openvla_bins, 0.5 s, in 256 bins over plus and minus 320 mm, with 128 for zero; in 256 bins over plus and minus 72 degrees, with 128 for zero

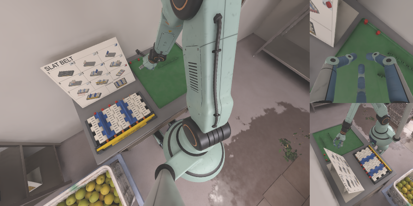R -70 -267 743, -38 -5 92, 78 -56 29, 27, tips 0 -21 146, 19 11 146, -18 11 146. Base. Head -34 68. Camera 1481, 0 -38 -92

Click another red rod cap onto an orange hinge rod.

116 100 139 103 100 216 49 128 128 128 128 128 128 128 128 128 128 128 128 128 128
